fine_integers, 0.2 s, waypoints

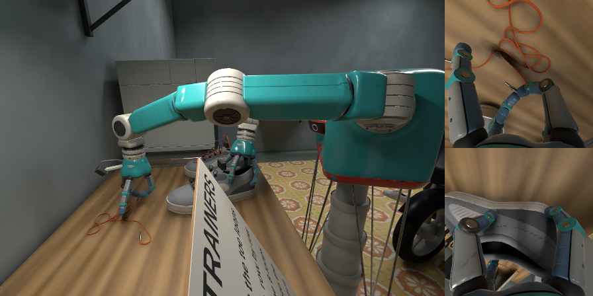R 369 194 55, 8 39 -92, -99 15 -3, 86, tips 0 -54 123, 60 0 123, 0 46 123, -57 0 124. L 634 347 37, 3 2 -100, 98 20 3, 0, tips 0 5 111, 89 0 114, 0 -8 111, -87 0 116. Base. Camera 207 803 364, 31 -90 -30, -95 -32 -3
36919,19440,5527,-18273,21093,3552,8598,0,-5366,12336,6036,0,12323,0,4572,12314,-5691,0,12403,63368,34701,3669,19835,24215,539,0,0,543,11093,8906,0,11406,0,-762,11107,-8700,0,11605,0,0,0

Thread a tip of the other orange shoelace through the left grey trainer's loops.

36989,19477,5461,-18285,21100,3634,7107,0,-2162,11754,739,100,11321,300,172,10614,-994,100,11408,62952,34873,3902,20614,23550,522,0,0,-358,10334,8531,0,11647,0,623,9986,-9009,0,11327,20,0,1
